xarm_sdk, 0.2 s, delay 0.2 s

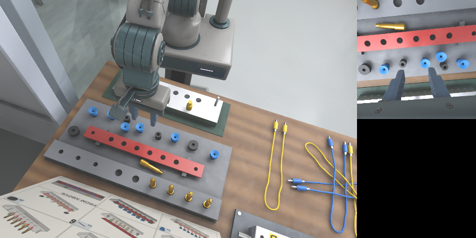R 527 -16 102, 0 0 -100, -14 -99 0, 40. Camera 812 80 588, -53 -2 -85, -18 98 9
arm.set_servo_cartesian([526.9, -15.8, 101.6, 179.8, 0.1, -8.3])
arm.set_gripper_position(310)

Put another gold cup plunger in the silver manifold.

arm.set_servo_cartesian([598.3, 14.7, 63.8, 180.1, 0.1, -13.2])
arm.set_gripper_position(638)
